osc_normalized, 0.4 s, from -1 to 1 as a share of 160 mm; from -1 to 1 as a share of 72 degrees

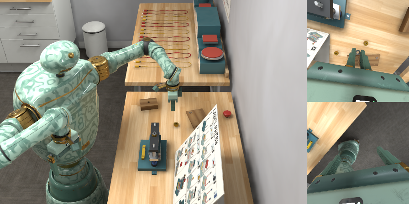R 359 -277 1143, 0 0 -100, 0 -100 0, 110. L 412 392 969, 1 1 -100, -52 85 0, 14. Base. Camera 1171 -887 2147, -45 65 -61, 84 55 -3

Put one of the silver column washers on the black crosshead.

[0.000, 0.000, 0.000, 0.000, 0.000, 0.000, -1.00, -0.099, -0.612, 0.110, 0.002, -0.004, -0.308, 0.79, 0.000, 0.000, 0.000]
